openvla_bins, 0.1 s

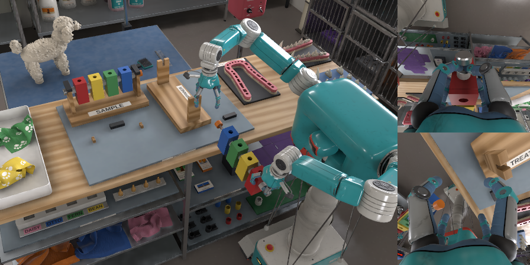R 35 -136 1629, -4 74 67, 75 -42 52, 98, tips 0 -57 125, 54 0 125, 0 54 125, -55 0 125. L 237 194 1448, -21 51 83, -28 78 -55, 36, tips 0 9 121, 10 0 123, 0 -40 123, -39 0 122. Base. Camera 1256, 6 -72 -69

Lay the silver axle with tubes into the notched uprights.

139 138 111 131 119 123 206 128 122 126 140 128 126 128 139 126 117 128 126 128 128 128 128 128 128 43 128 128 128 128 128 128 128 128 128 128 128 128 128 128 128
